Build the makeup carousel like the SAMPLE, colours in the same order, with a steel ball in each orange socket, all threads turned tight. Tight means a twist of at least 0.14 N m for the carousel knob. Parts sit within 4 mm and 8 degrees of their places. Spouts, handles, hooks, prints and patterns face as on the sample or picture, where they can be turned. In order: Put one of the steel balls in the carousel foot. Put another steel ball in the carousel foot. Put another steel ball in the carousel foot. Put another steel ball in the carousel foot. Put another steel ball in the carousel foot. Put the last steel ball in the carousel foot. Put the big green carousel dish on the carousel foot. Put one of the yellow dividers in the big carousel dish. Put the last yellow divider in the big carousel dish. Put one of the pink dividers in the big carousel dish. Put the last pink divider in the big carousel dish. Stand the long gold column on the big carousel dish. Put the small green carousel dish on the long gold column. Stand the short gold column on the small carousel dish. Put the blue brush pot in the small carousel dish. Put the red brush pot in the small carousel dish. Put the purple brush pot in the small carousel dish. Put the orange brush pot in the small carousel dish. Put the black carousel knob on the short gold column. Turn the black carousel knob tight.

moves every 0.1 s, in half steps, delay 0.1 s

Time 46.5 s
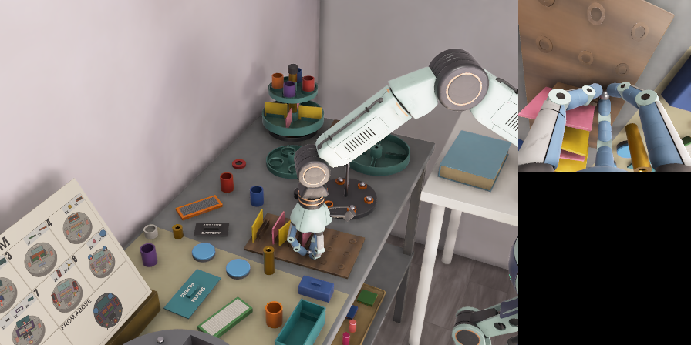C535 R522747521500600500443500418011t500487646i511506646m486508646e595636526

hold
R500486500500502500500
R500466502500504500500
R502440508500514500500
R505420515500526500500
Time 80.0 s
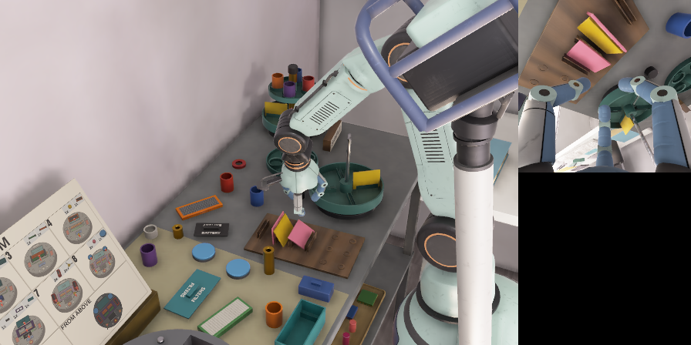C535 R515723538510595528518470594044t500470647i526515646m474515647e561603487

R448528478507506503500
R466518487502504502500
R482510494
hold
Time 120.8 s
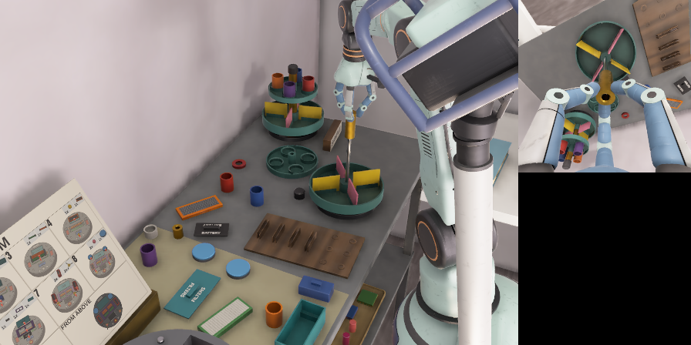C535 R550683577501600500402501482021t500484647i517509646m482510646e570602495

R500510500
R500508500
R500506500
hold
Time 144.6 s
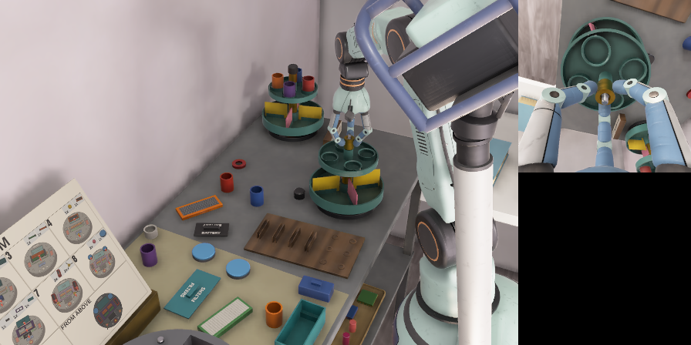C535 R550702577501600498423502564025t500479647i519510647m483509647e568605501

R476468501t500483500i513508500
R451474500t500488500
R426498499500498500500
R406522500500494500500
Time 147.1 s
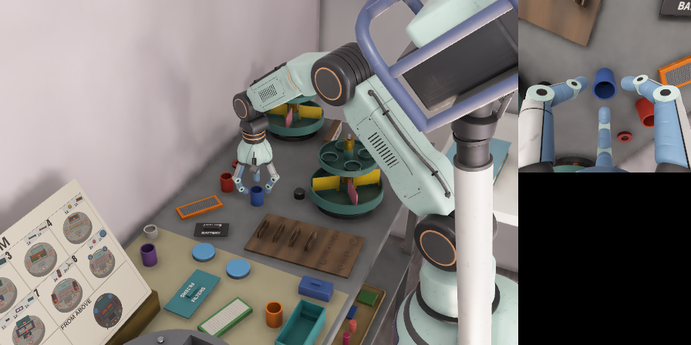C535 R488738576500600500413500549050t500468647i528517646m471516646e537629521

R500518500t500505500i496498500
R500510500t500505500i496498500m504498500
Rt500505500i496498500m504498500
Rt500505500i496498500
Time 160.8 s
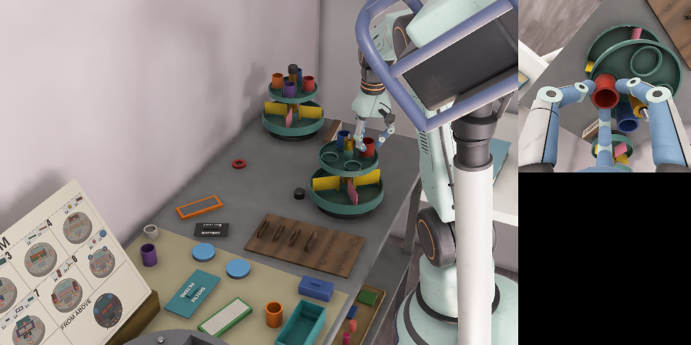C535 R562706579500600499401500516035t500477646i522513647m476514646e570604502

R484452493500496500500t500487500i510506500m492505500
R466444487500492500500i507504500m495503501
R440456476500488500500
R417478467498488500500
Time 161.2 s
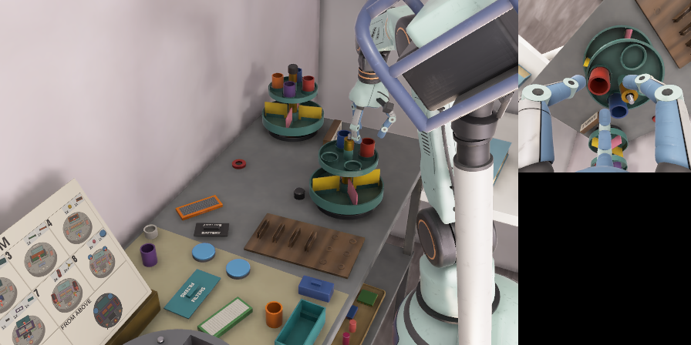C535 R559696577500600500401500514059t500463647i532518647m467519646e571603497

R406496463498488500500
R402510462500486500500
R401522460500486502500
R404526461500486502500
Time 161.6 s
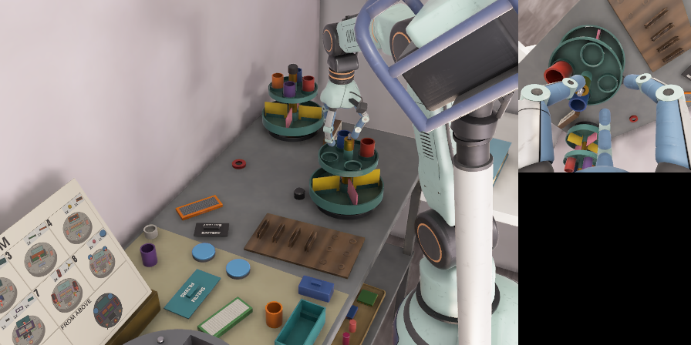C535 R539694569501600500400501504059t500462646i533519647m467519647e568602493

R402530462500486502500
R401532460498486502500
R404530461498488502500
R404530461500488502500
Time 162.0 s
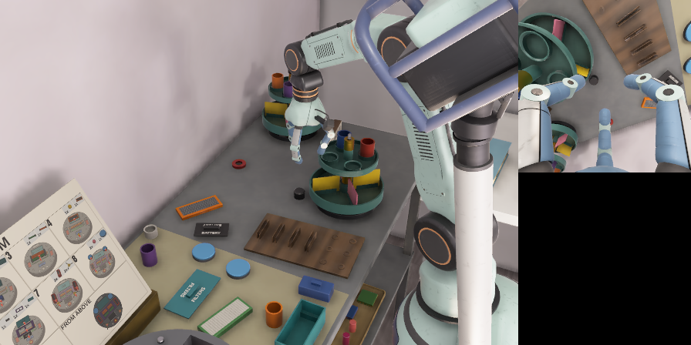C535 R518700560501600500400501493059t500462646i533519647m467519647e563604494

R404532461500486502500
R404532463498486502500
R404532463498486502500
R402532462500486502500
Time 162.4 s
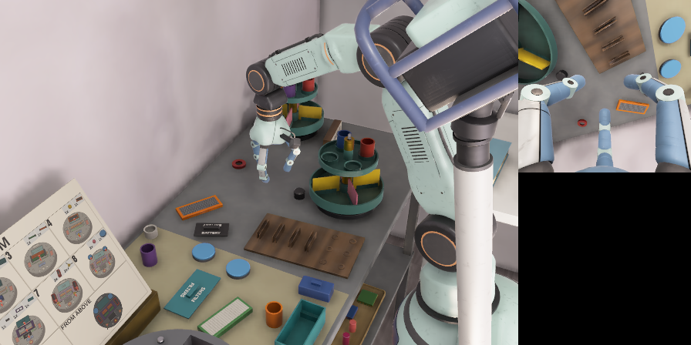C535 R497707550500600500401500483059t500462646i533519647m467519647e554608497

R401530460500488502500
R404530461500488500500
R404532463500486500500
R402532462498486502500
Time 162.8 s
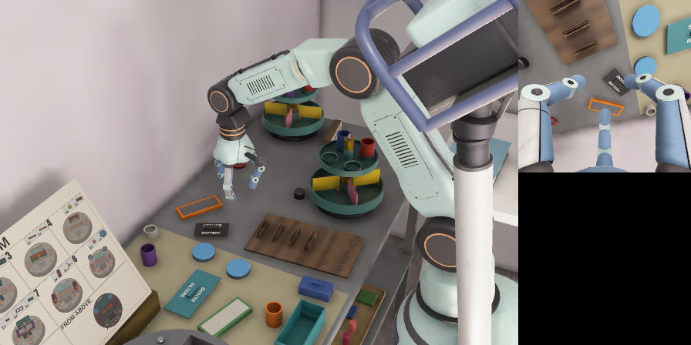C535 R475714541501600500404501474059t500462646i533519647m467519647e542615499

R402532462498486502500
R402532462500486502500
R404530463500486502500
R404530461500486502500
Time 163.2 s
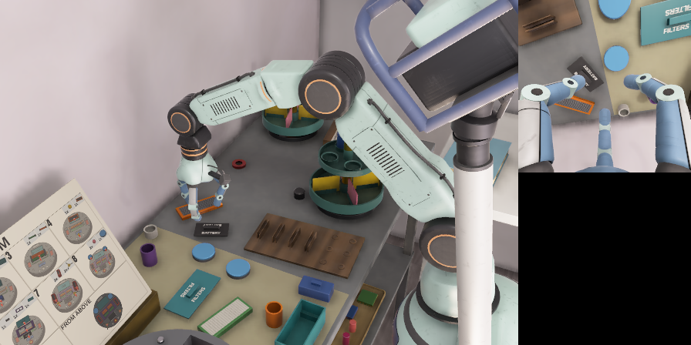C535 R454721532501600500407501463059t500462646i533519647m467519647e527626500

R404532461500488502500
R406534463500488502500
R418536469500488502500
R435538475500490502500
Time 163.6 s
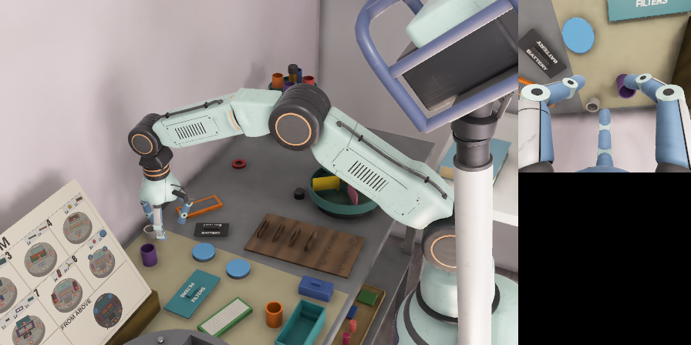C535 R433727523501600500411501454059t500462646i533519647m467519647e513642499

R460534486498494502500
R482526492498496502500
R494512499
hold
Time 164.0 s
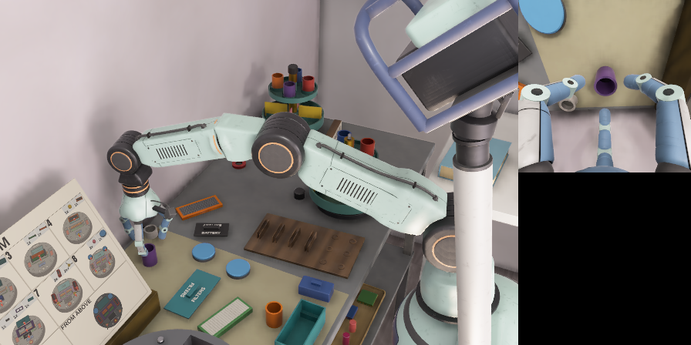C535 R424734519500600500414500449059t500462646i533519647m467519647e506655498

hold
R500500500
R500502500t500505500i495497500m505497500
R500510500
R502520500t500505500m505497500
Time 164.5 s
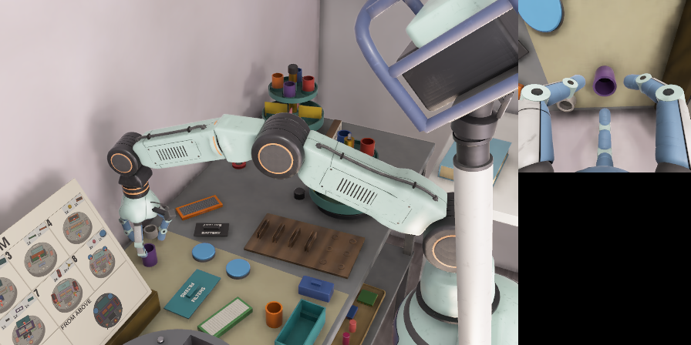C535 R423735519500600500414500449058t500463646i532518647m468519647e506655498

R502526500t500505500i495497500m505497500
R500524500t500505500i495497500m505497500
R498516500t500505500i495497500m505497500
R500510500t500505500i495497500m505497500
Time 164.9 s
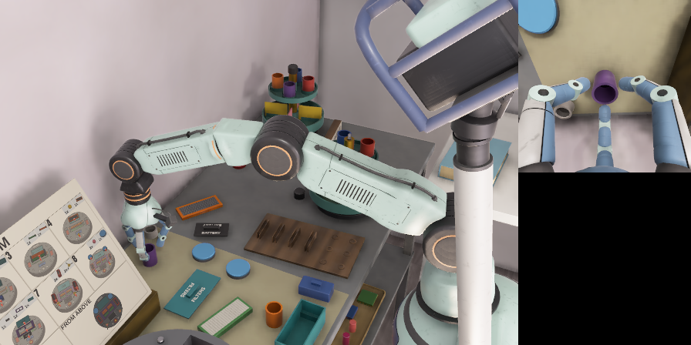C535 R423740519500600500414500449043t500470646i526515647m475515647e505657498

Rt500504500i495497500m505497500
Rt500504501i495497500m505497500
Rt500501500i497499499m503498499
Rt500504498i493496497m507496497
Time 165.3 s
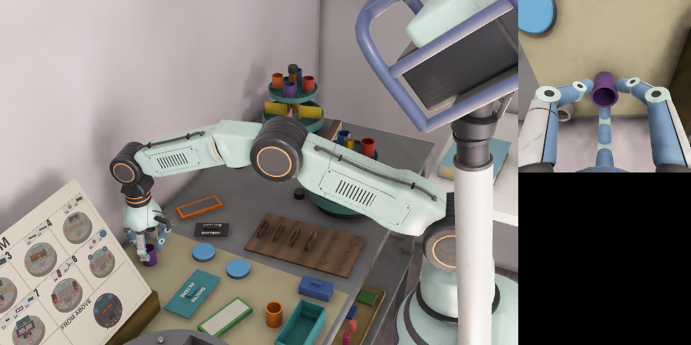C535 R423741519500600500414500449034t500475647i522512648m479513648e505657498

Rt500508496i489494494m511493494
Rt500509496i489494494m512493494
Ri489494495
hold
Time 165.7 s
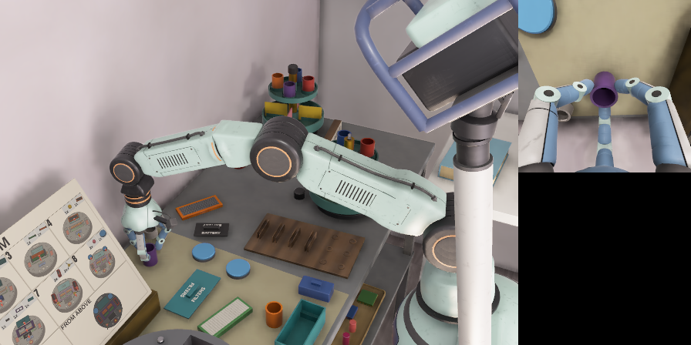C535 R423741519500600500414500449032t500475646i521511646m480512647e505657498

R500498500
R500486502i489495496m510493495
R502470502
R516448507502502500500
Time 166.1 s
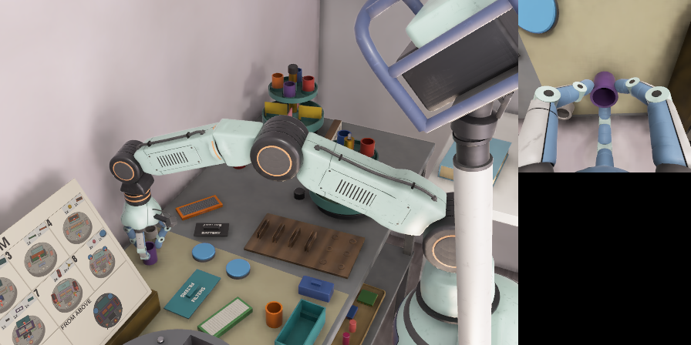C535 R423739520500600500414500449032t500475646i521511646m480512647e505657498

R533430511
R557430518500504500500
R575440525
R586450529500504498500
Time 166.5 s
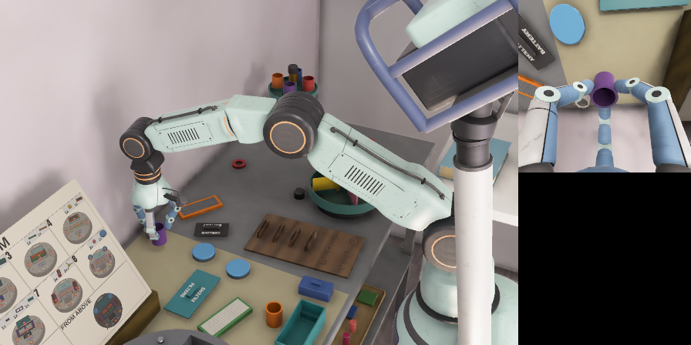C535 R433725523499600500413500451032t500475646i521511646m480512647e512644498

R590460530
R593468531500504498500
R595474531
R597478530500504498500
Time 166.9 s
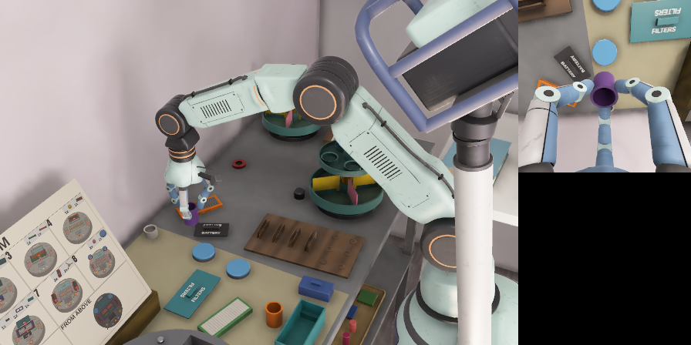C535 R453717530500600500411500454032t500475646i521511646m480512647e526626499

R597478532
R595480533502504498500
R595480531
R597480530500504498500
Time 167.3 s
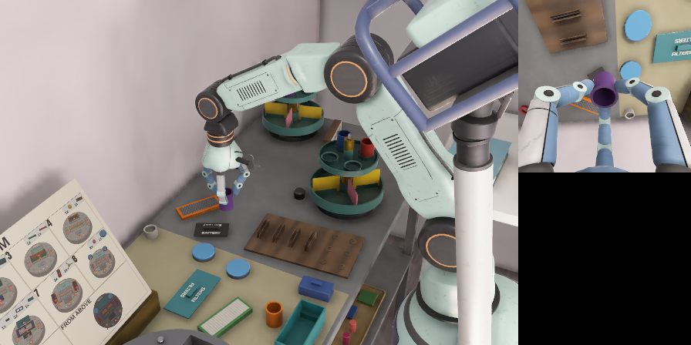C535 R474713538500600501410500456032t500475646i521511646m480512647e541615498

R597480532500504498500
R597480534
R599480532500504498500
R597480532
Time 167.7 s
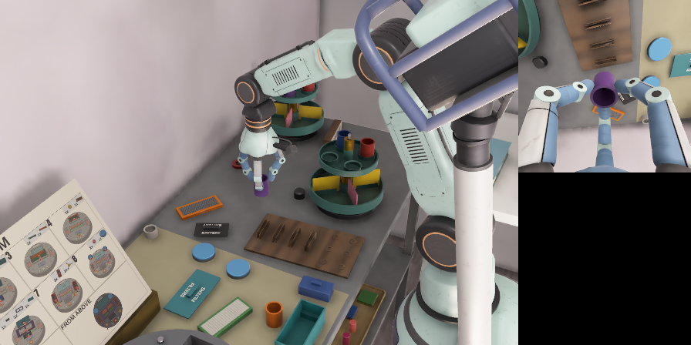C535 R495708545500600500409500458032t500475646i521511646m480512647e553608495

R597480532502504498500
R595480533
R595480533500504498500
R595480533500504498500
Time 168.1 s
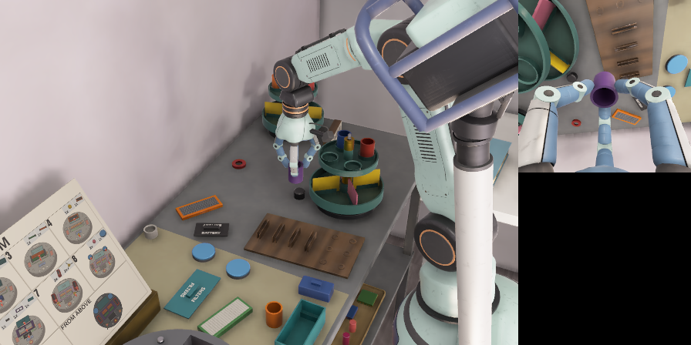C535 R517704553500600501408500461032t500475646i521511646m480512647e563603491

R595480533502504498500
R597480532
R593482531500502498500
R582490529500504498500
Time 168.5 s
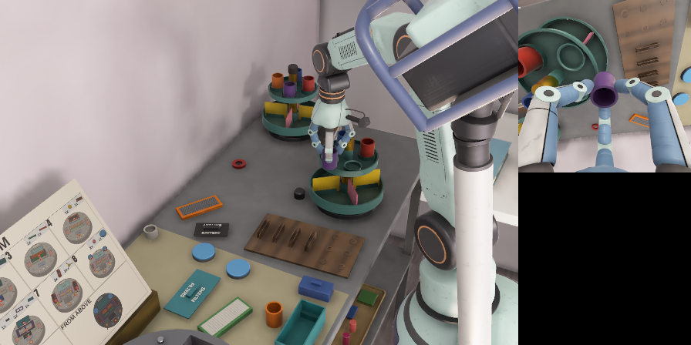C535 R538700560500600501407501463032t500475646i521511646m480512647e569601488

R567500525
R544510515
R522514508
R507510503
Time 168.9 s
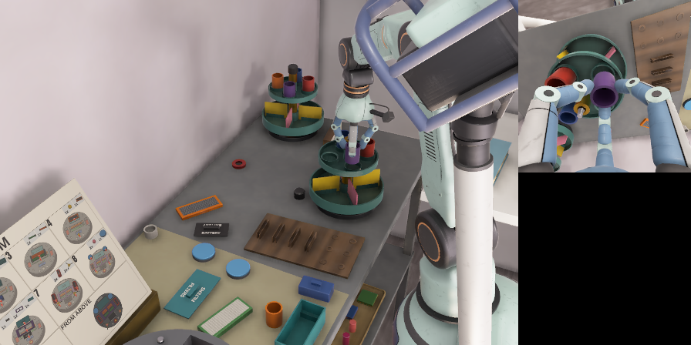C535 R550700565501600501406501465032t500475646i521511646m480512647e571601488

R500504502502500498500
hold
hold
R500504500
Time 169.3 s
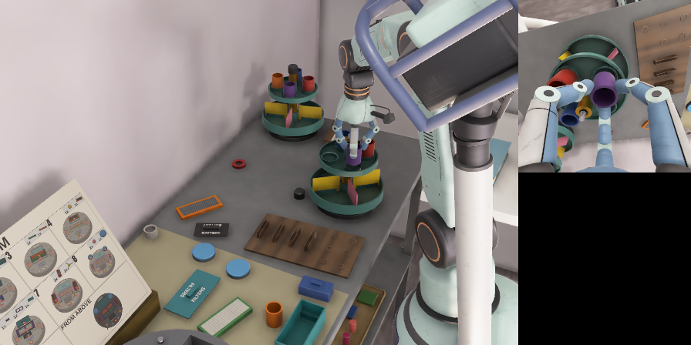C535 R551701565502600501407502465032t500475646i521511646m480512647e570601489

R500508500498502500500
R500512500
R500516500
R500518500
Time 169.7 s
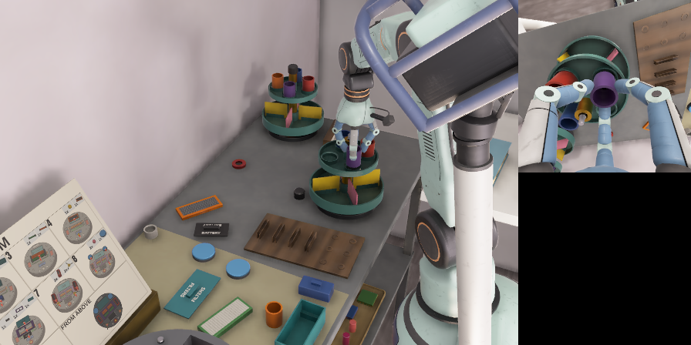C535 R551703565502600500406502465032t500475646i521511646m480512647e570601490

R500516500
R500512500
R500506500
hold
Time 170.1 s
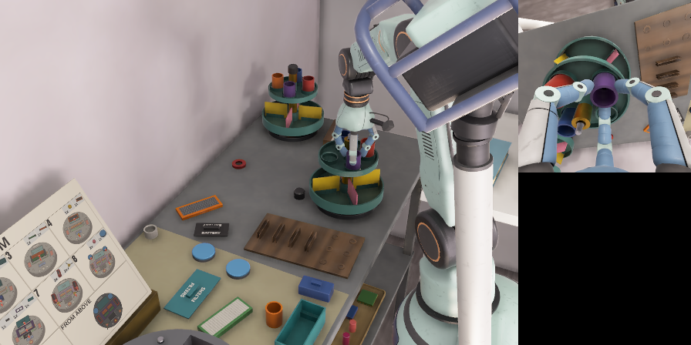C535 R551706565502600500406502465032t500475646i521511646m480512647e570602492

R500502500
hold
R500500500
Rt500506498i492495497m507495497
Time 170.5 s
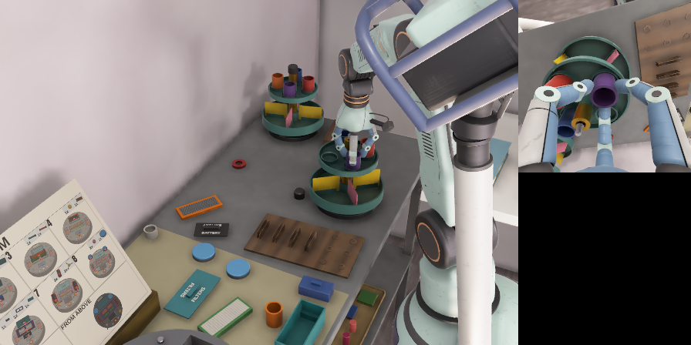C535 R551707565502600500406502465032t500475646i521511646m480512646e570602492

Rt500502499i497498499m503498499
R500498500t500499500i501501500m499500500
R500496500t500497500i503502500m497502500
R500494500t500495500i504503500m496502500
R500482500t500494500i505503500m494503500
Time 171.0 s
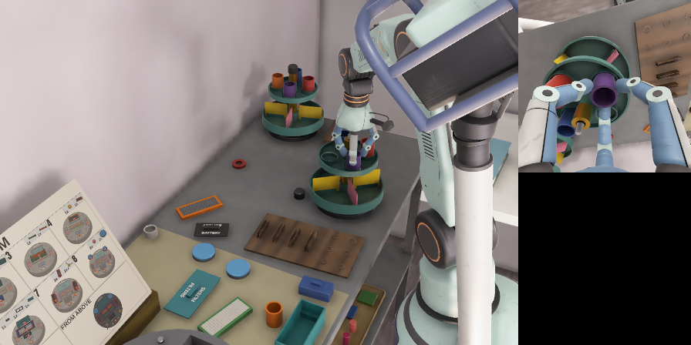C535 R551706565502600500406502465036t500473646i522512647m478513647e570602492

R497470497t500497500m496502500
R483464479498498500500
R465468459498496500500
R446490438500496500500
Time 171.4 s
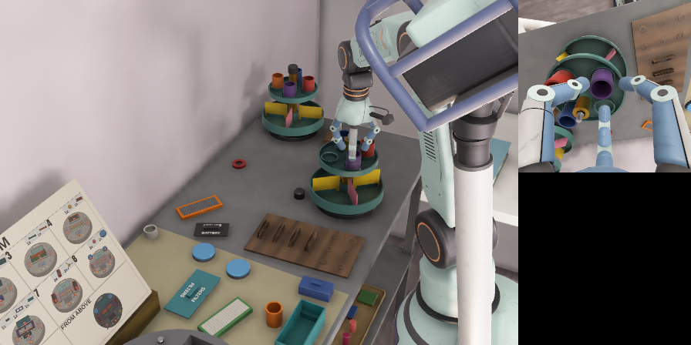C535 R549701563501600500406501465046t500469646i527515647m473515647e571601488

R434512422500496500500
R431526417498494502500
R431532419498494502500
R434534420
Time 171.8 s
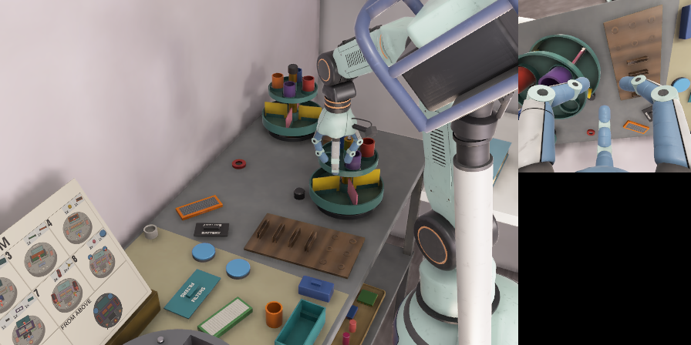C535 R536702547501600500408501462046t500469646i527515647m473515647e573599480

R436534420498496500500
R435536416498494502500
R436538413498494502500
R442538410498496502500
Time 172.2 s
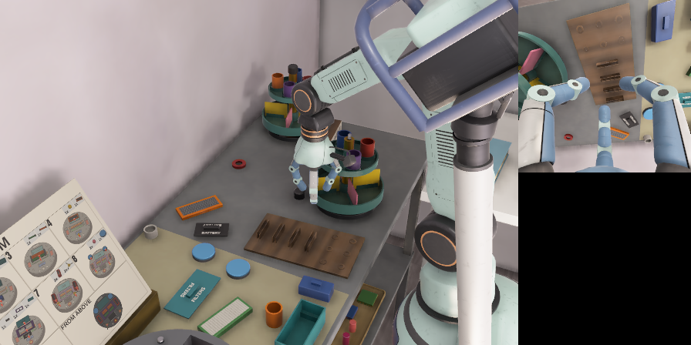C535 R522709529501600500409501458046t500469646i527515647m473515647e574599478

R444536410498496502500
R449536407498494502500
R453536404
R460538400498496502500
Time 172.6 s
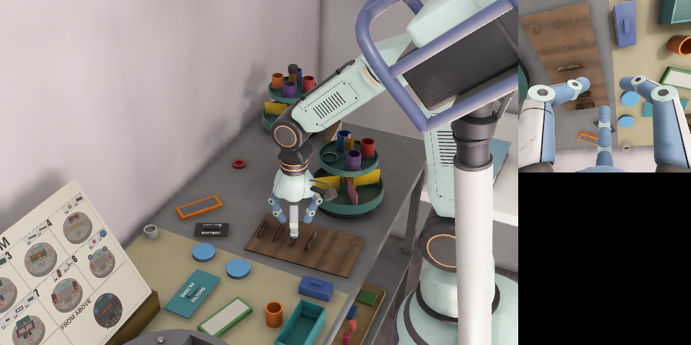C535 R511717509501600501411501455046t500469646i527515647m473515647e571600480

R466538399498494502500
R468536398498494500500
R470538400498496500500
R477540413498496502500
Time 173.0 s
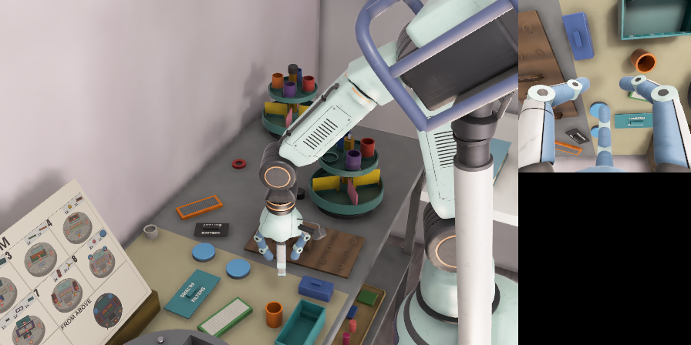C535 R503725487500600501412501452046t500469646i527515647m473515647e564601480

R483542430
R488538455496498501500
R494528481
R499514494
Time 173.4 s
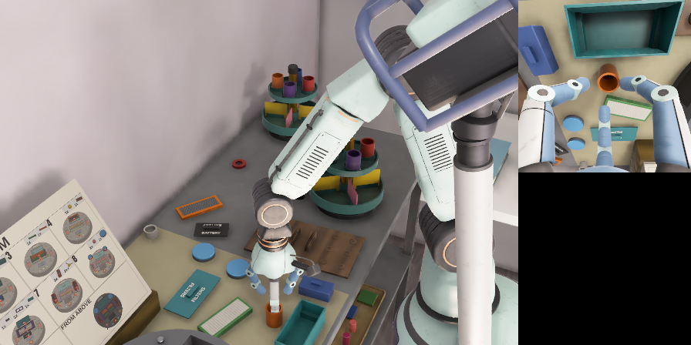C535 R500733472500600500414500450046t500469646i527515647m473515647e555604478

R500504498
hold
hold
R500506502
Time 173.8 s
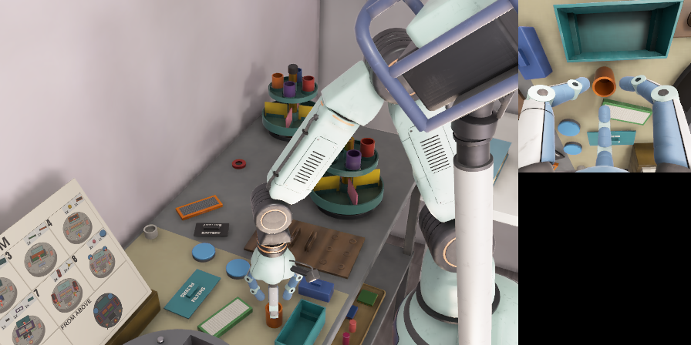C535 R499735471500600499414499450046t500469646i527515647m473515647e553605478

R500514502502498500500
R500522500
R500526498
R500522500
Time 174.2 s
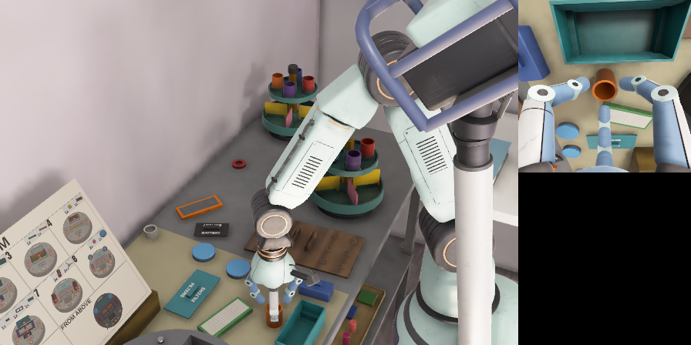C535 R499739471500600500414500449046t500469646i527515647m473515647e551606478

R500514502
hold
R500502500
hold
